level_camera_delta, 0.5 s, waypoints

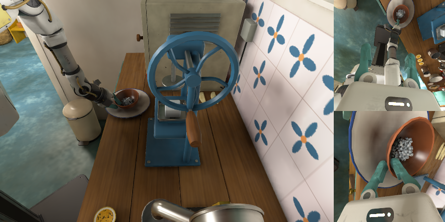R -232 568 638, 48 80 36, 65 -60 47, 7. L -275 110 694, 0 100 0, 70 0 -72, 72. Camera 605, 0 69 72, 100 0 0

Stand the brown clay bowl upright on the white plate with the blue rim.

R497492497500500500507 L500500500500500500500
